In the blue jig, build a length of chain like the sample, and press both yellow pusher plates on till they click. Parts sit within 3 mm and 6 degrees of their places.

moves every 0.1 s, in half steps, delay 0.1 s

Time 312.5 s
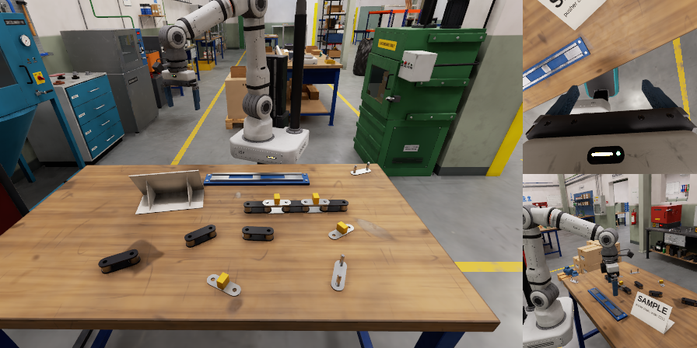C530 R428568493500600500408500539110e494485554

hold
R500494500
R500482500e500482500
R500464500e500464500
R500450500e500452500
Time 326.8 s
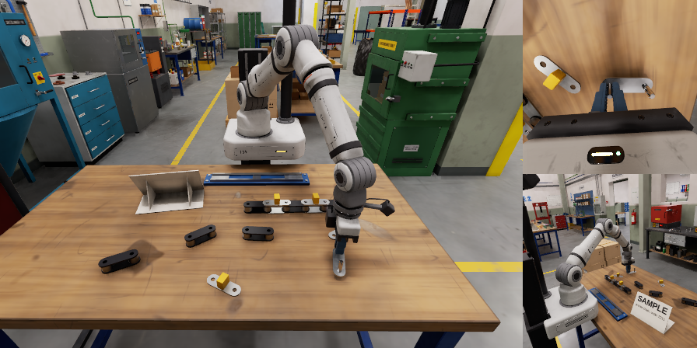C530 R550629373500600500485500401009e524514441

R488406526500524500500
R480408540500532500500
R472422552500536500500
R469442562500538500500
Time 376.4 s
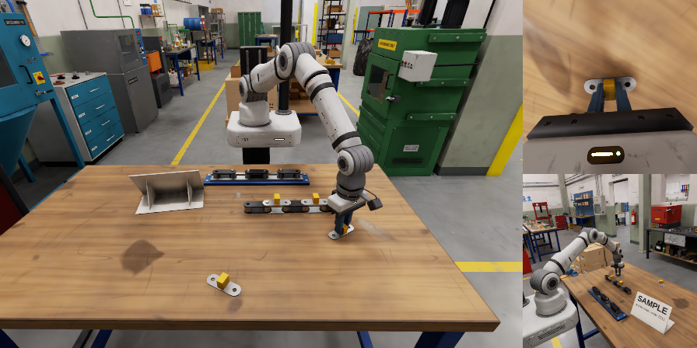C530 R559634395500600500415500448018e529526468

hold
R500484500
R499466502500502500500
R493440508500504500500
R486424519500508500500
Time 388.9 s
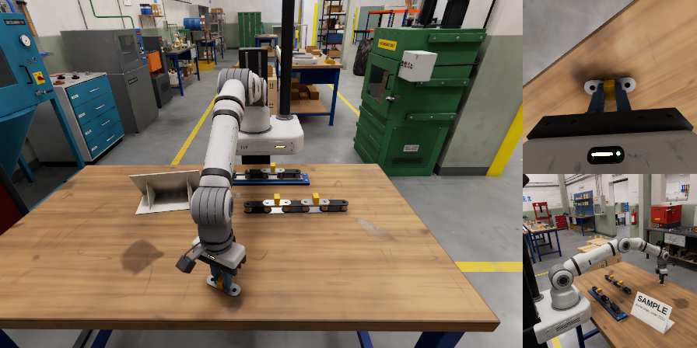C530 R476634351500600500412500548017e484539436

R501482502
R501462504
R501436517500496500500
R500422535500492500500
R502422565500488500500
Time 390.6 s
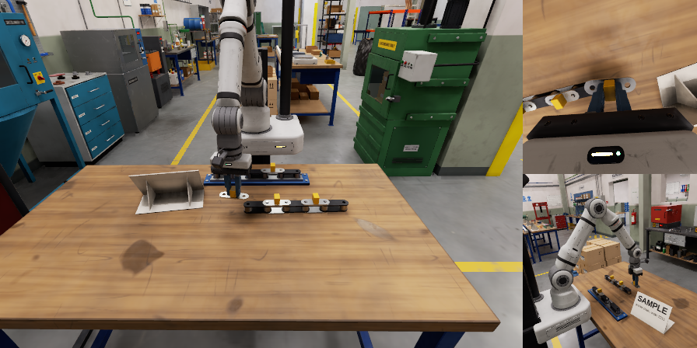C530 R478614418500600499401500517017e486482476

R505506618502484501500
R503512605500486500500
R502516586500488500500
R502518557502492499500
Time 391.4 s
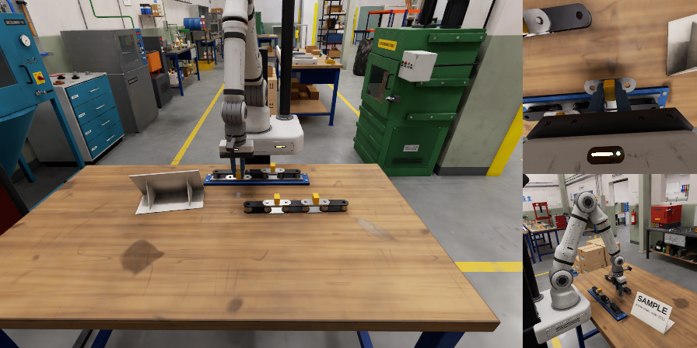C530 R480619450500600500400500503017e486475487

B499500500
B492500500
B480500500
B468500500
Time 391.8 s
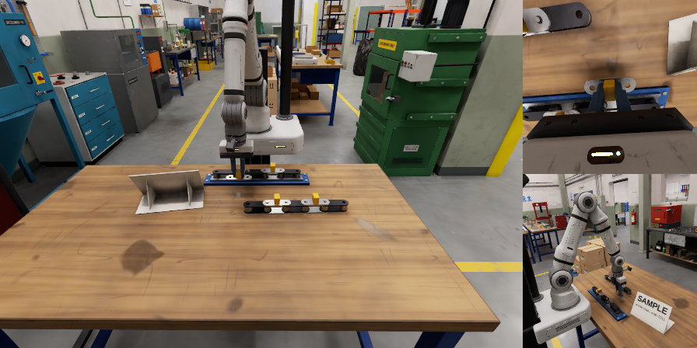C530 R480619450500600500400500503017e486475489

R500496506498498501500 B461500500
R499498502 B461500500
R500500500500500500500 B468500500
R499500498 B481500500
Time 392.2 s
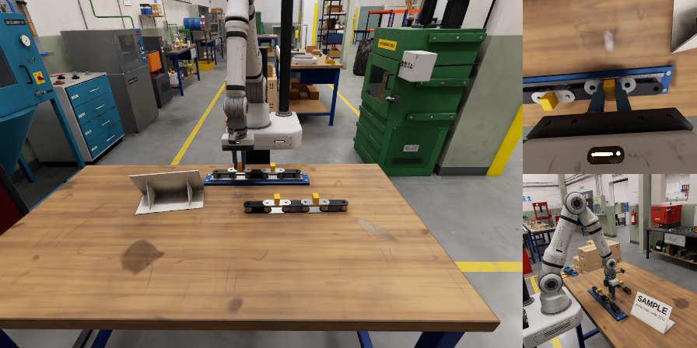C530 R480618465500600499400500502017e486475503

hold
hold
hold
hold
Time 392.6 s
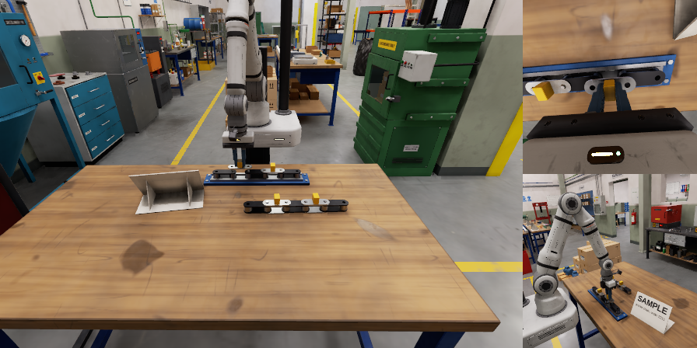C530 R480619469500600500400500502017e486475507

hold
hold
R501506498
R500512500
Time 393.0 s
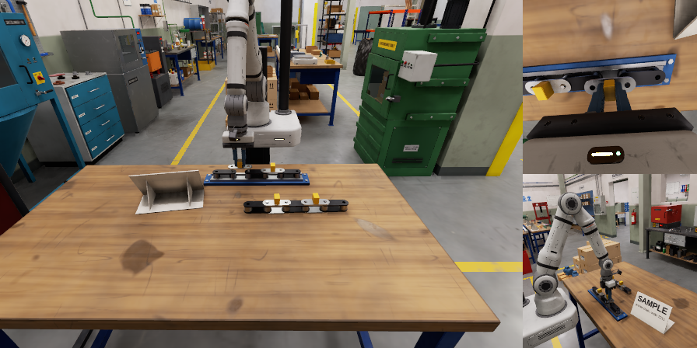C530 R480619470500600500400500502017e486475508

R501516498
R500516500
R500516500
R499518502
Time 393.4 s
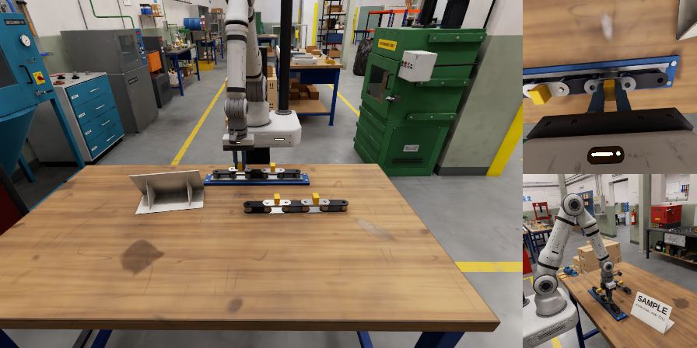C530 R480621469500600500400500502017e485477504

R501522498
R500522500
R501522498
R501520498
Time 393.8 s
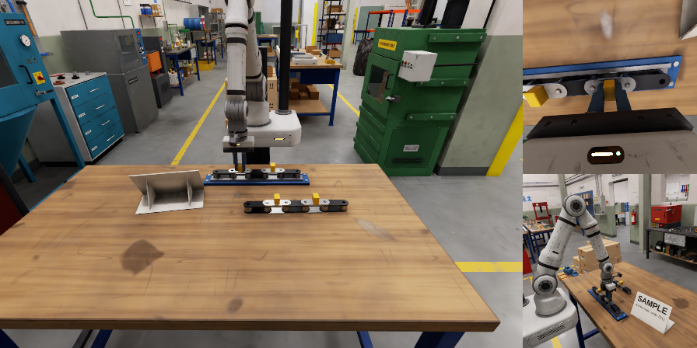C530 R480623470500600500400500502017e485478502

R501508498
R501494498
R501490498
hold
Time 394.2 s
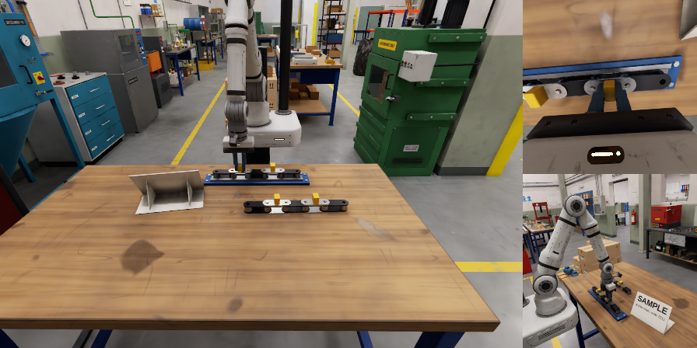C530 R480623469500600500400500502017e485478503

R500490500
hold
hold
hold
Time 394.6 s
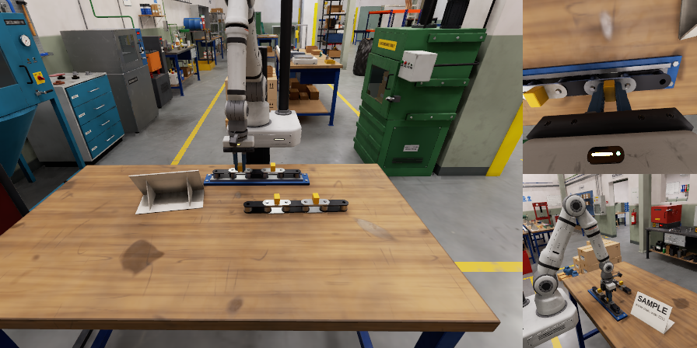C530 R480623469500600500400500502017e485478503

R500498500
R500502500
R501502498500500500500
R501500498500500500513
hold
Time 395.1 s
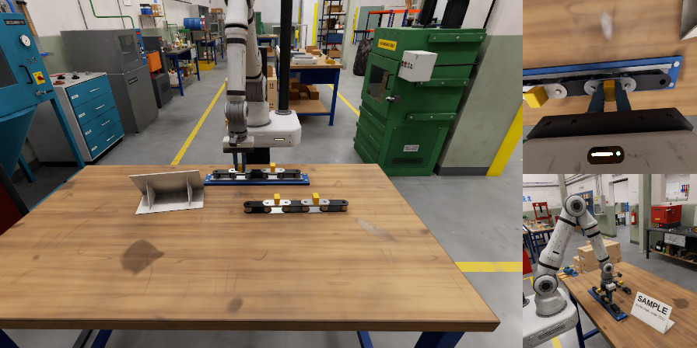C530 R480623469500600500400500502017e485478502

hold
R501500502
hold
hold
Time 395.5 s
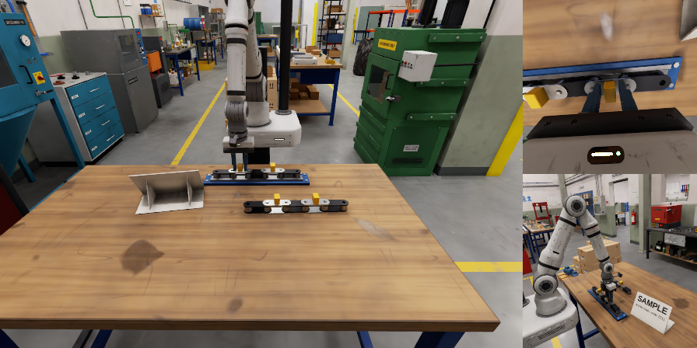C530 R480623469500600500400500502030e485478502

hold
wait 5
R500490500500500500506
R500478500500500500520
R499458502
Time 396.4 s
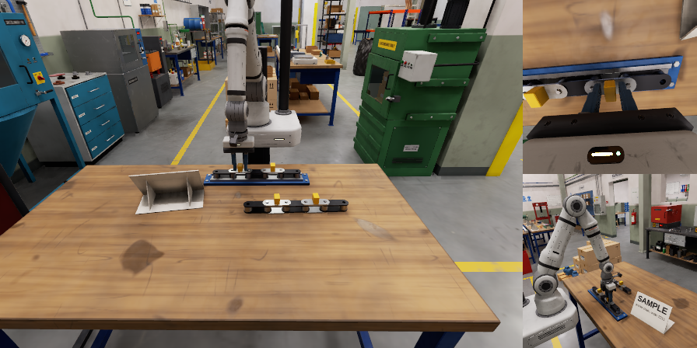C530 R480623469500600500400500502030e485478503

R499440502500500500529
R500424500
R500418500500500500521
R500428500
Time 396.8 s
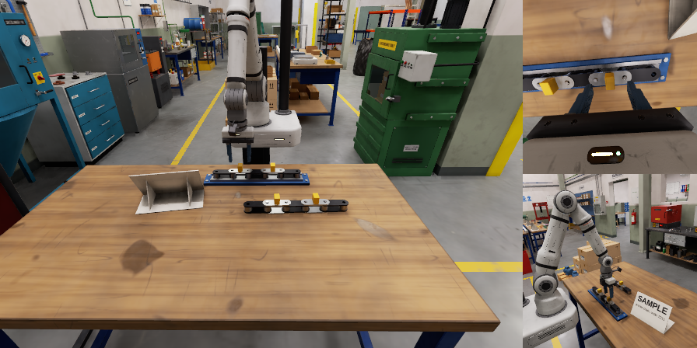C530 R480612469500600500400500502063e487472514

R500442500500500500508
R500464500
R500480500
R500492500502500501500
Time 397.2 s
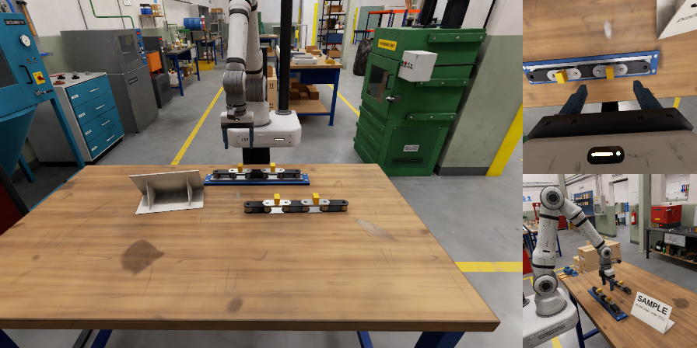C530 R480599470500600499400500502080e489468526

hold
hold
hold
hold
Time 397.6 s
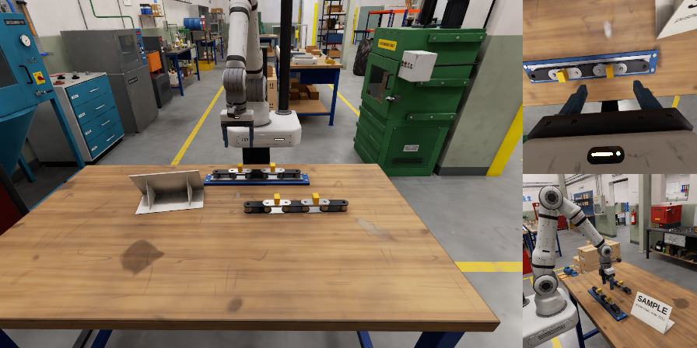C530 R480598470500600500400500502080e489468527

hold
hold
hold
hold
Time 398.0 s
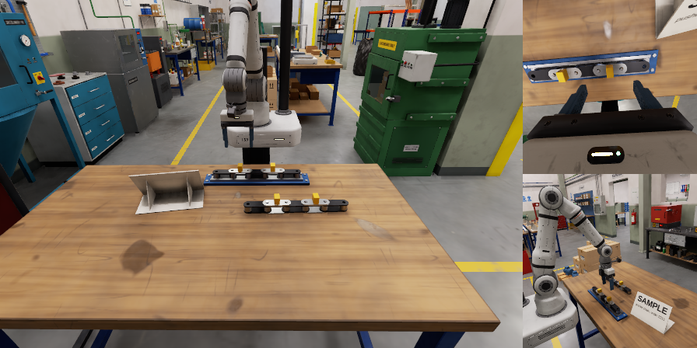C530 R480598470500600500400500502080e489468527

hold
hold
